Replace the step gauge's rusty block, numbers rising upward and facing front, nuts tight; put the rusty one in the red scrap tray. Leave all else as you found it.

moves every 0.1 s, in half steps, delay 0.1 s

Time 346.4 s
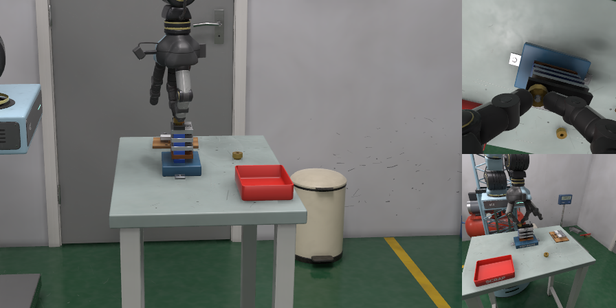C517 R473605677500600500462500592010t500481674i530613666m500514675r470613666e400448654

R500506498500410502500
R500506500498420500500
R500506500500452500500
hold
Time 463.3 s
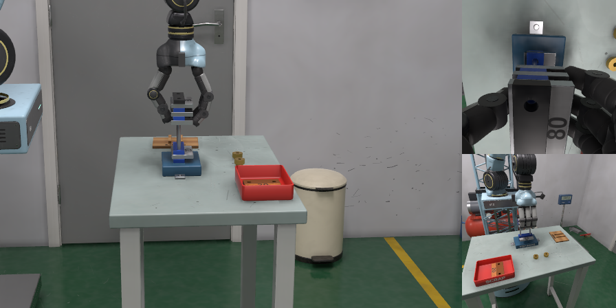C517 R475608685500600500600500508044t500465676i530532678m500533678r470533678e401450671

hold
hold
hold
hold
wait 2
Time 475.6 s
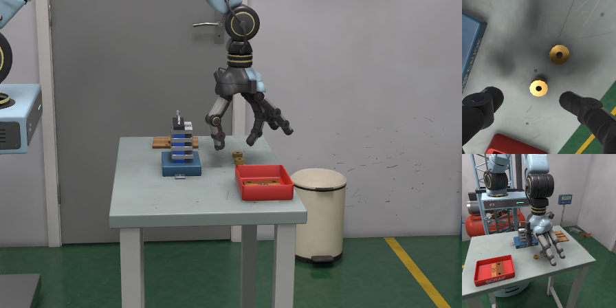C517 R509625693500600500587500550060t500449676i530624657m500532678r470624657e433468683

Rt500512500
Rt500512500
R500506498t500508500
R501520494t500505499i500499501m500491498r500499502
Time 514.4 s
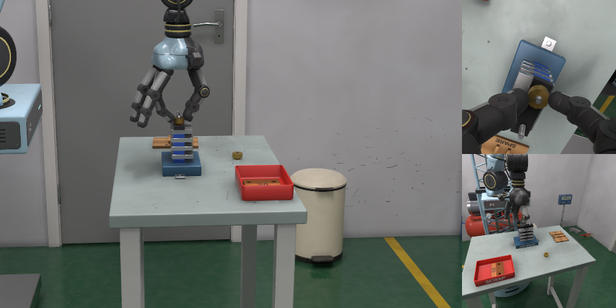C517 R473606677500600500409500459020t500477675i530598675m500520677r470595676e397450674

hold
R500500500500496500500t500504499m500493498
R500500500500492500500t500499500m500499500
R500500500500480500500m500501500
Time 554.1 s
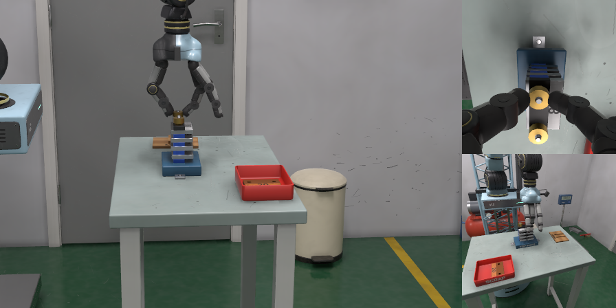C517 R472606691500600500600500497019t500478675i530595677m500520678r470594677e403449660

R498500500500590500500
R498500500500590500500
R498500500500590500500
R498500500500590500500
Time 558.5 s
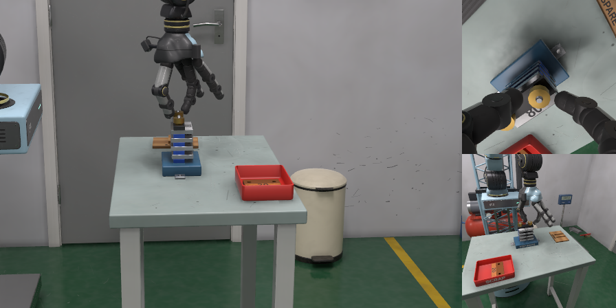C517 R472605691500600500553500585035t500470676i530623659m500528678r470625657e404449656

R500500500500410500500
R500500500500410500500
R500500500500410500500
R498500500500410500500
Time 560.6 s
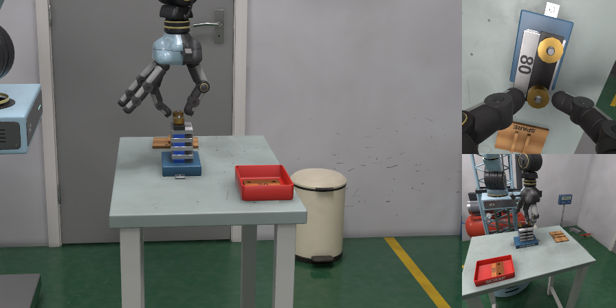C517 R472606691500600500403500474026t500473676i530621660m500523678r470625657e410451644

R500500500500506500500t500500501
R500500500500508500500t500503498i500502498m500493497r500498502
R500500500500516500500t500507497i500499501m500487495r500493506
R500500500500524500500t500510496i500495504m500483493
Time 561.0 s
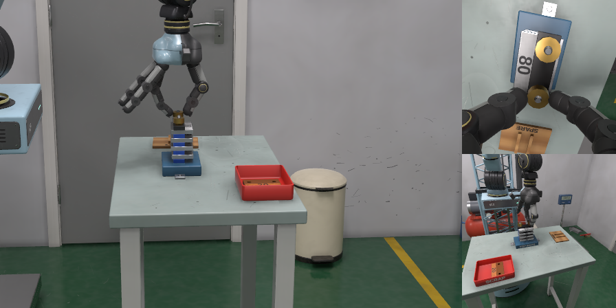C517 R472606691500600500402500479022t500475676i530620661m500520678r470624657e410450644

R500500500500546500500t500508497i500492506m500487495r500493506
R500500500500572500500i500492506m500488496r500492506
R500498500500588500500t500509497i500492506m500486495r500492506
R500498498500592500500t500510497i500492505m500484494r500492506
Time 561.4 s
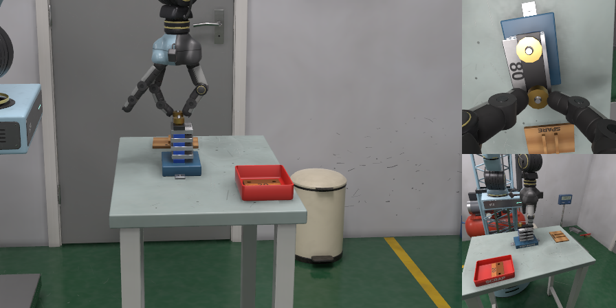C517 R472606691500600500402500520020t500476675i530613667m500519678r470615665e409450646

R500500498500592500500i500494504r500492505
R500500498500590500500i500498501
R500500498500590500500i500497502r500497502
R500500498500590500500r500496502
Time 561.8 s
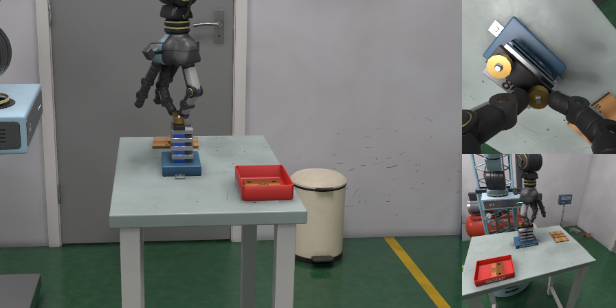C517 R472606691500600500435500576019t500477675i530606671m500519678r470606671e407450650

R500500498500590500500r500495503
R498500498500590500500r500497502
R498500498500590500500r500497501
R498500498500590500500
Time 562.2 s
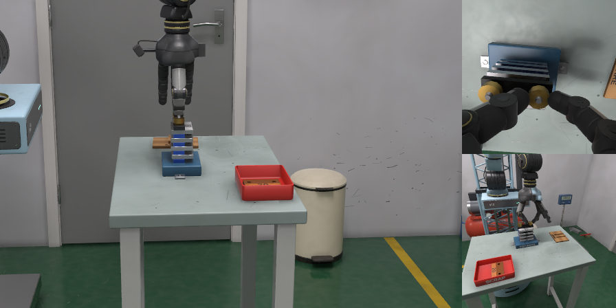C517 R472606691500600500496500600019t500477675i530604673m500520678r470603673e406449653

R498500498500590500500i500501499r500499500
R498500498500590500500r500497501
R498500498500590500500i500500499r500495502
R498500498500590500500i500498501
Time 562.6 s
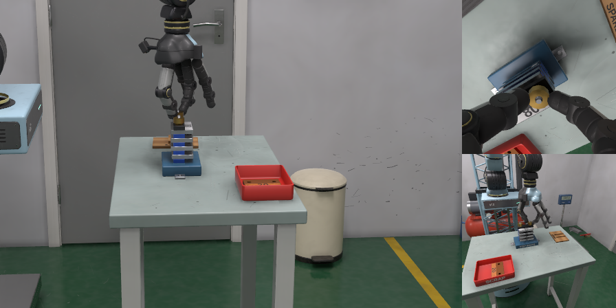C517 R472606691500600500558500581019t500477675i530604672m500520678r470599674e405449656

R498500498500590500500i500496502r500496502
R496500499502590500500i500494503r500498501
R496500499502590500500
R496500499500590500500
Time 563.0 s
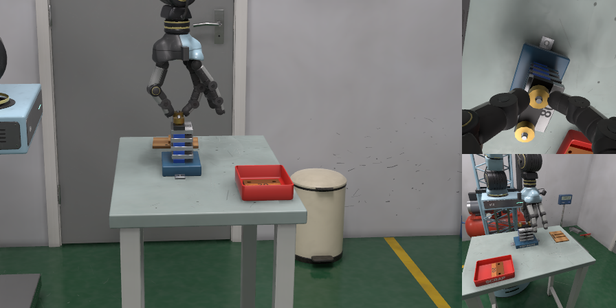C517 R472606691500600501596499528019t500478675i530599675m500520678r470595676e403449658

R498500500500590500500i500497501
R498500500500590500500
R498500500500590500500
R498500500500590500500
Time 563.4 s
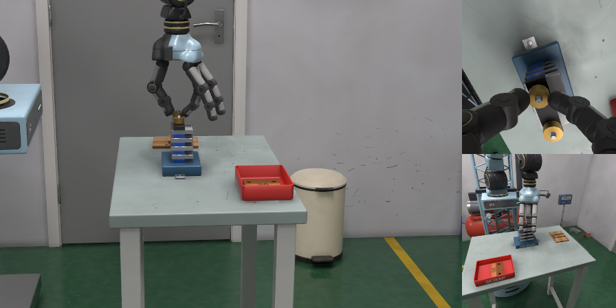C517 R472606691501600500593499463019t500478675i530596676m500520678r470595676e402449661

R498500500500590500500
R498500500500590500500
R498500500500590500500
R498500500500590500500
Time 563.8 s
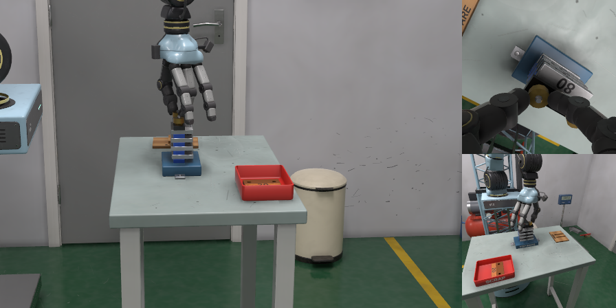C517 R472606691501600500550500414019t500478675i530595676m500520678r470595676e401449663

R498500500500590500500
R500500500500590500500
R500500500500590500500
R500500500500590500500
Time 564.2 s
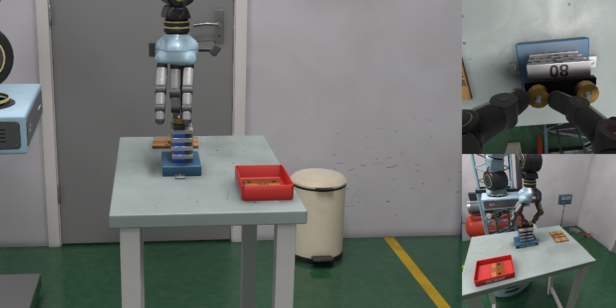C517 R472606691500600500487500401019t500478675i530595676m500520678r470595676e400449666

R500500500500592500500
R500500500500592500500
R500502500500590500500
R500500500500566500500
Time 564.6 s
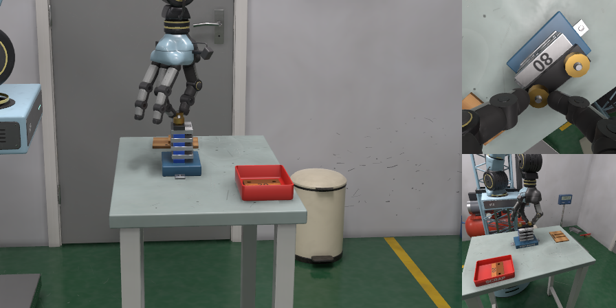C517 R472606691500600500428500431019t500478675i530595676m500519678r470595676e399449669

R500500500500532500500
hold
Rt500507498i500499500m500486495
Rt500503499m500491497r500499500
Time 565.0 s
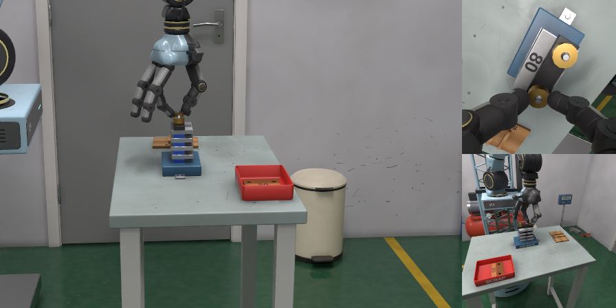C517 R472606691500600500414500448019t500477675i530595676m500520678r470595676e399450670

R500500500500498500500t500502500m500496499
R500500500500496500500t500501500i500501500m500499500r500501500
R500500500500486500500t500500499m500501500r500501500
R500502500500470502500t500500499
R500500498500448502500t500499500m500501500
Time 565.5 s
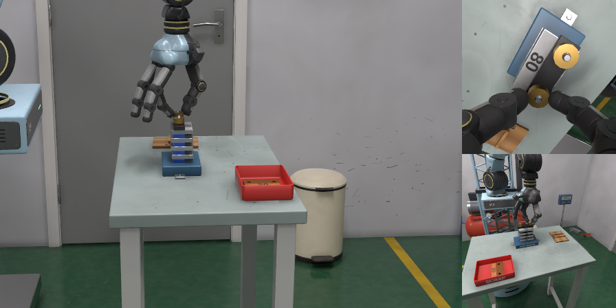C517 R472606691500600500417500444021t500476676i530595676m500521678r470595676e399449670

R500500498500428500500t500498500m500501500
R498498500500416498500t500494500i500503498m500506499r500503498
R498498500500412500500t500493500i500516491m500507499r500516491
R500498500500410500500t500494500i500519489m500505500r500517491
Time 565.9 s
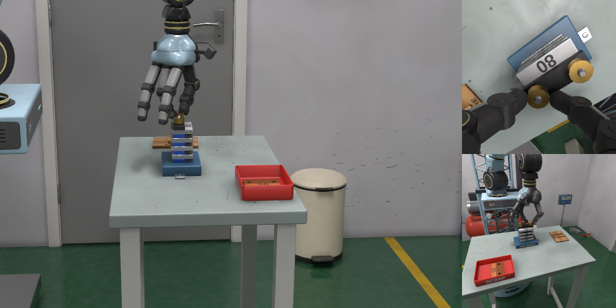C517 R472606691500600500452500412025t500474676i530596676m500523678r470595676e399449668

R502500500500410500500t500498500i500520488r500516490
R500500500500410500500i500514490r500515489
R498500500500412500500t500501500i500510492r500513490
R498500500500412500500i500505495r500510492
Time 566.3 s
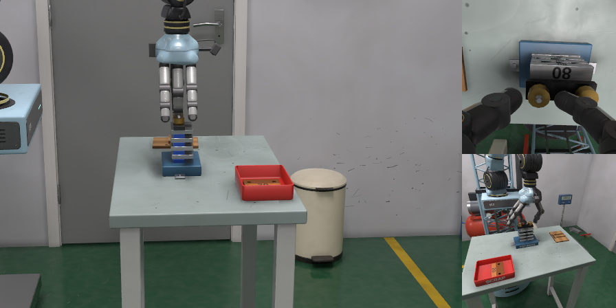C517 R472606691500600500516500401035t500469676i530619662m500528678r470614665e401449665

R500500500500412500500r500505496
R500500500500410500500i500505496
R500500498500410500500r500501499
R500498498500412500500
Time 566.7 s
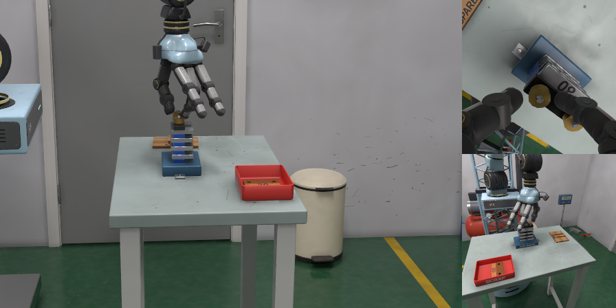C517 R472606691500600500573500431035t500470676i530619662m500528678r470624657e402449662

R500498500500412500500i500505496
R500500500500412500500
R500500498500410500500i500502498
R500500498500410500500
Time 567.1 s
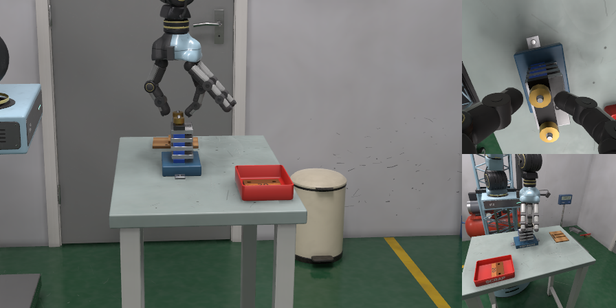C517 R472606691501600500599499490035t500470676i530624658m500528678r470624657e402449660

R500500500500412500500
R500500500500412500500
R500500500500410500500
R500500500500410500500
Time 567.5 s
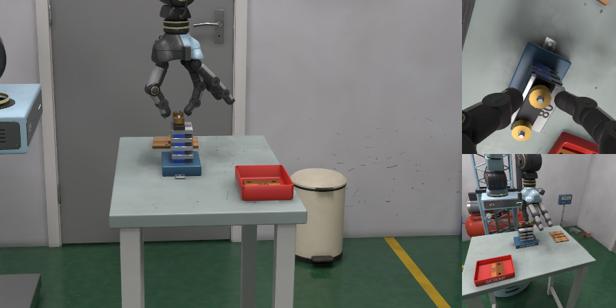C517 R472606691500600500585499553035t500470676i530625657m500528678r470624657e403449657

R500500500500412500500
R500500500498412500500
R500500498498412500500
R500500500500412500500
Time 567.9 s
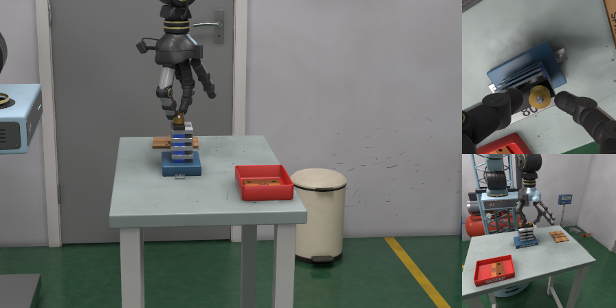C517 R472606691500600500535500594035t500470676i530625657m500528678r470624657e405449655

R502500500500412502500
R500502500500410502500
R500502500500410500500
R500502500500410500500
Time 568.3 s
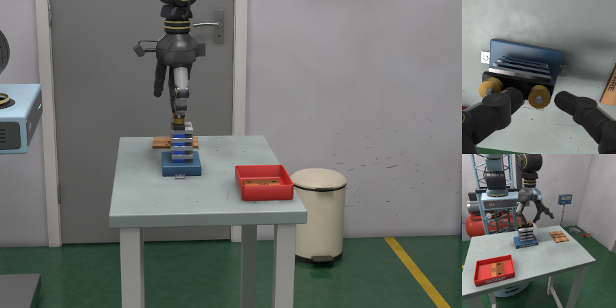C517 R472606691499600500471500596035t500470676i530625657m500528678r470624657e407449652

R500502500500414500500
R500502500500446500500
R500500500500480500500
hold
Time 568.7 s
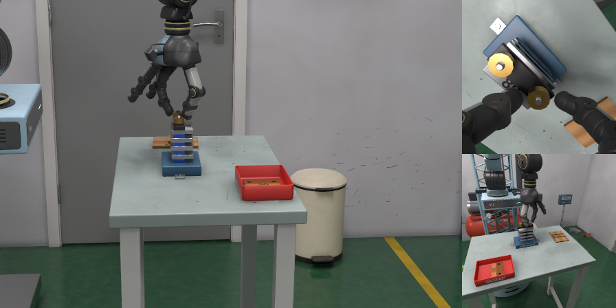C517 R472606691500600500424500565035t500470676i530625657m500528678r470624657e408450650

hold
Rt500501500m500498500
R498500500500502500500t500504500m500494500
R498500500500504500500t500508500m500491500
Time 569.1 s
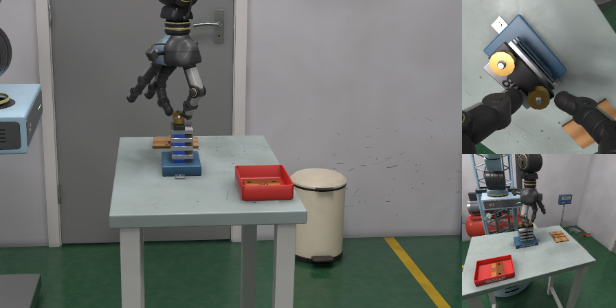C517 R472606691500600500423500564034t500470676i530625657m500528678r470624657e408450650

R500500500500504500500t500511500m500495500
R500500500500506500500t500504501m500495500
R500500500500510500500t500499500m500498499
R500500502500520500500t500505498i500497503m500488496r500497503
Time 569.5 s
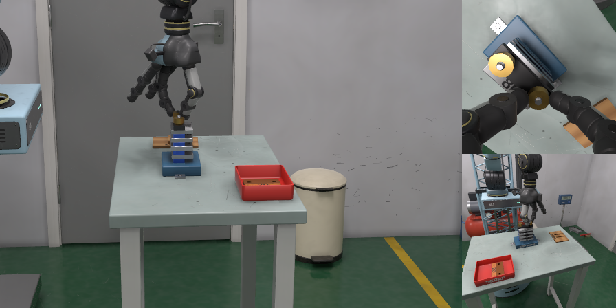C517 R472606691500600500425500566022t500477676i530625657m500521678r470624657e408450650

R500500500500532500500t500512495i500493506m500479491r500493506
R500500500500556500500t500517493m500475489
R500498500500576500500i500492506r500492506
R500498500500586500500t500517493i500492506m500475489r500492506
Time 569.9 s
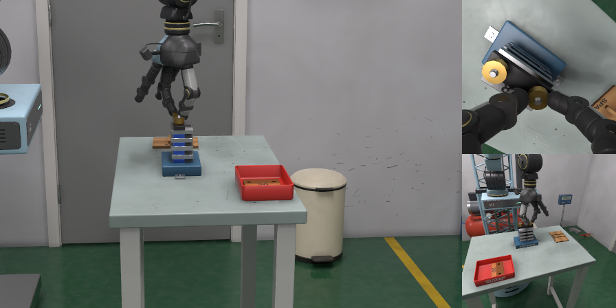C517 R472606691500600500444500583018t500477675i530620662m500518677r470619662e408450651

R500498500500588500500i500492506r500492506
R500498498500590500500i500492505r500492505
R498498500500590500500t500516494i500492505r500492505
R498498500500588500500i500492505r500492505
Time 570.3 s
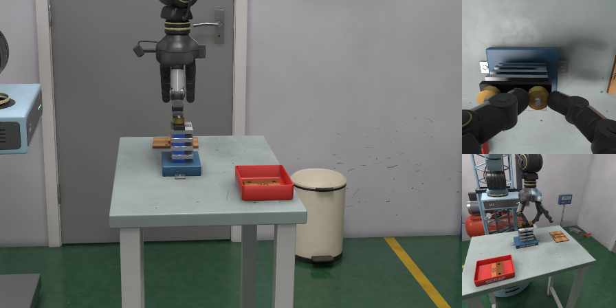C517 R472606691500600500505500600018t500477675i530611668m500518677r470610668e406450654

R498498498500588500500i500492505r500492505
R498498500500586500500i500492504r500492504
R498498500500578500500
R498498500500570500500
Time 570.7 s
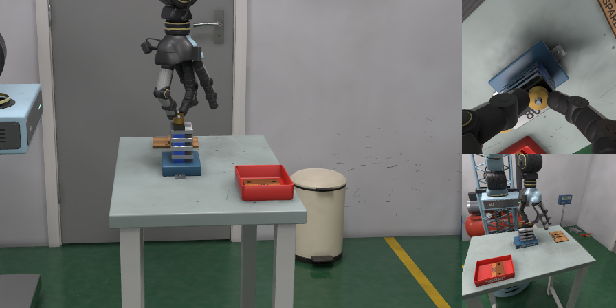C517 R472606691500600500564500577018t500478675i530601674m500519677r470601674e405449657

R498498500500568500500i500496502r500496502
R498498500500566500500
R498498500500566500500
R498498500500566500500
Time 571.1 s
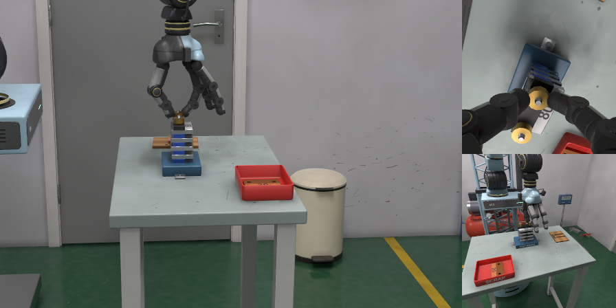C517 R472606691500600500593500536018t500478675i530596676m500519678r470596676e404449659

R498498500500566500500
R498498500500566500500
R498498500500566500500
R498500500500566500500
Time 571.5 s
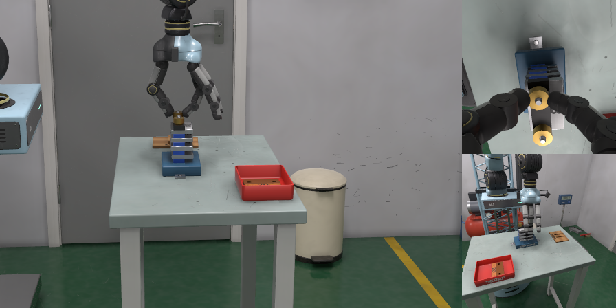C517 R472606691500600500599500488018t500478675i530595677m500519678r470595677e403449660

R498500500500566500500
R498500500500568500500
R498500500500568500500
R498500500500568500500
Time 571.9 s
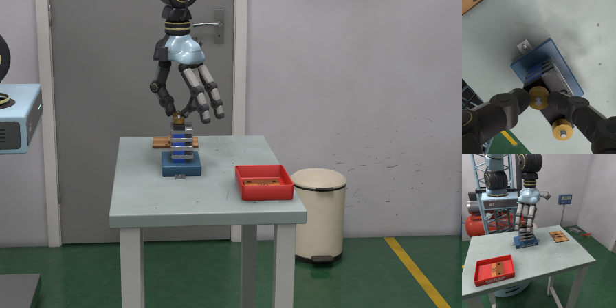C517 R472606691500600500582500443018t500478675i530595677m500519678r470595677e402449662

R498500500500566500500
R498500500500562500500
R500500500500500500500
hold
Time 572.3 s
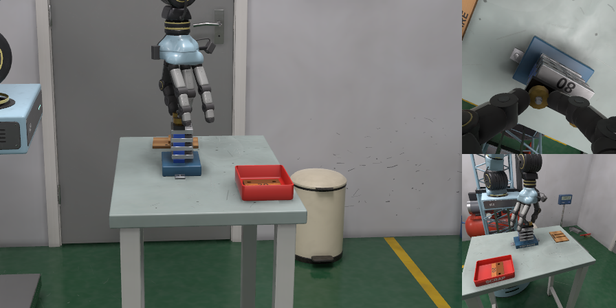C517 R472606691500600500547500412018t500478675i530595677m500519678r470595677e401449664

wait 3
Rt500514494m500475489
Rt500507498m500488496
Rt500499500m500499500
Rm500501500
R500500500t500499500
Rt500499500m500500499
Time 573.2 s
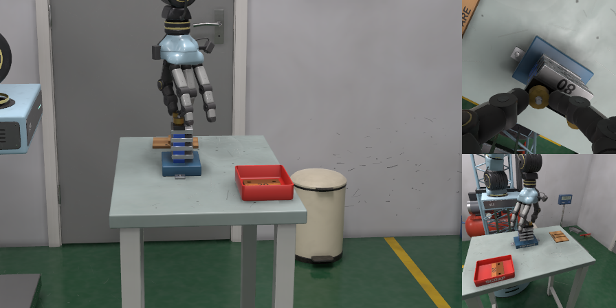C517 R472606691500600500557500418022t500476675i530595677m500521678r470595677e402449663

Rt500499500m500501500
Rt500494500i500504498m500505500r500504498
Rt500489500i500516491m500511500r500517491
Rt500487500i500522486m500512500r500523486
Rt500487500i500522486m500512500r500521486
Rt500488500i500515489m500511500r500513491
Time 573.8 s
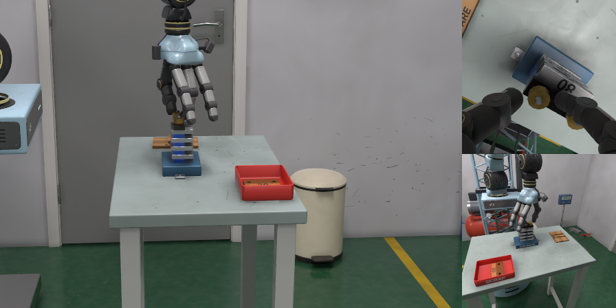C517 R472606691500600500557500418039t500468676i530607670m500530678r470608670e402449664

Rt500488500i500509493m500511500r500509493
Ri500504496m500509500r500506495
Ri500503497
hold
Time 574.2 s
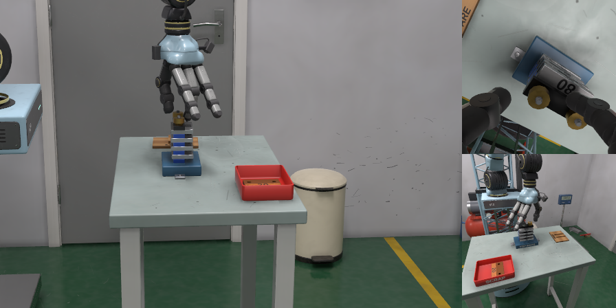C517 R472606691500600500557500418064t500455676i530619662m500542678r470623658e402449664

Ri500503497r500503498
Ri500503497
Ri500503497r500502498
R500486500i500503497
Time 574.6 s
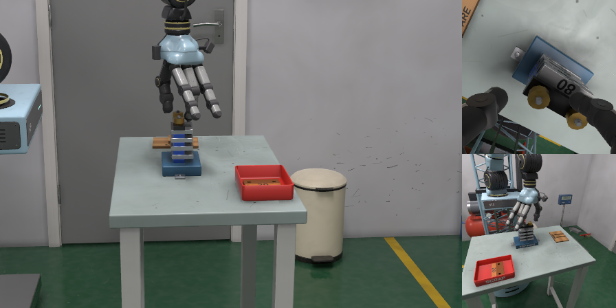C517 R472606691500600500557500418069t500453676i530618663m500545678r470623658e402449664

R500466500
R498440500i500505496
R498422500
R500412500
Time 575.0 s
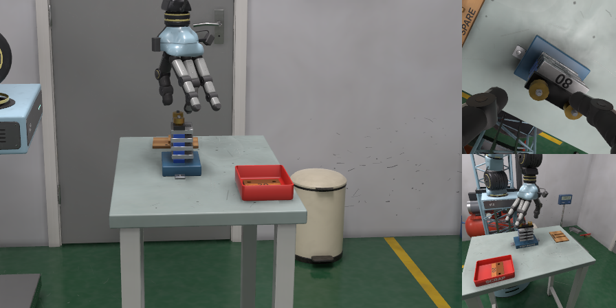C517 R472600691500600500557500418069t500453676i530616664m500545678r470625657e397448661

R500414500i500505496
R502430500i500505496
R502450500
R500472500
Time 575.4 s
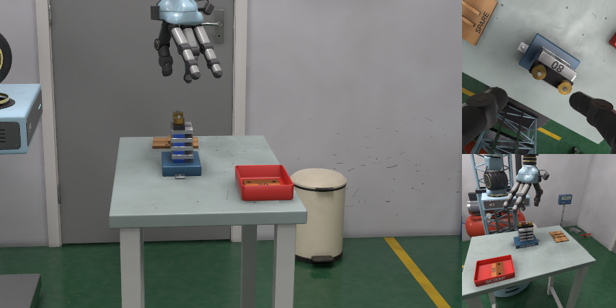C517 R472582691501600501557500418069t500453676i530622660m500545678r470624657e386445654

R500488500
hold
hold
hold
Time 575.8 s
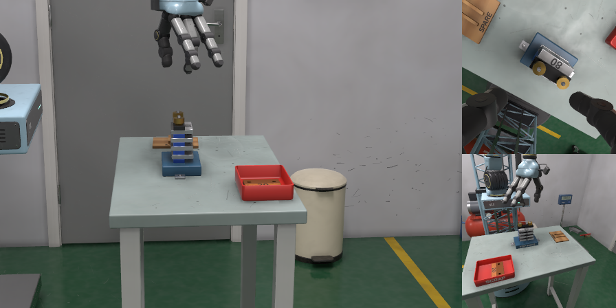C517 R472578691500600500557500418069t500453676i530625657m500545678r470624657e384445653

hold
hold
hold
hold
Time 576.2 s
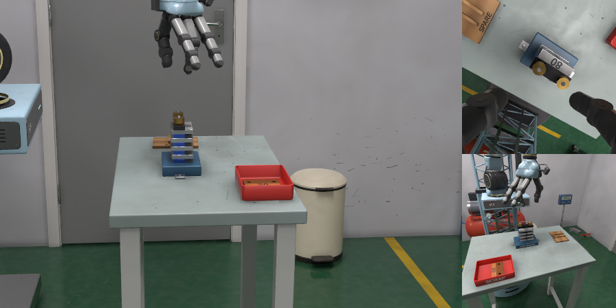C517 R472579691500600500557500418069t500453676i530625657m500545678r470624657e384445653

hold
hold
hold
hold
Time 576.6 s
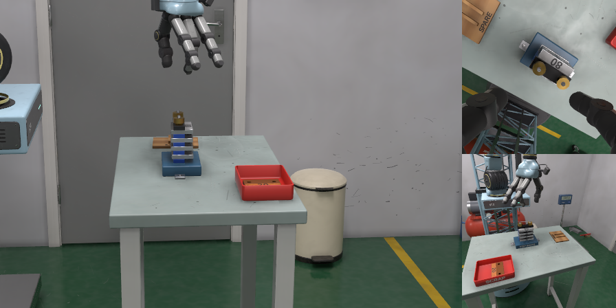C517 R472579691500600500557500418069t500453676i530625657m500545678r470624657e384445653

done
